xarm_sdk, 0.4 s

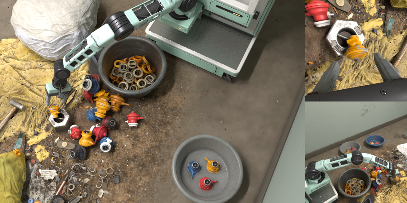R 918 -468 158, 44 -11 -89, 72 -56 42, 71. Camera 1335 283 1734, -38 -18 -91, -47 88 2
arm.set_servo_cartesian([917.9, -467.5, 158.1, 154.9, -9.8, 56.6])
arm.set_gripper_position(549)

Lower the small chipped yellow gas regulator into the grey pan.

arm.set_servo_cartesian([924.9, -469.1, 145.8, 154.8, -9.8, 56.4])
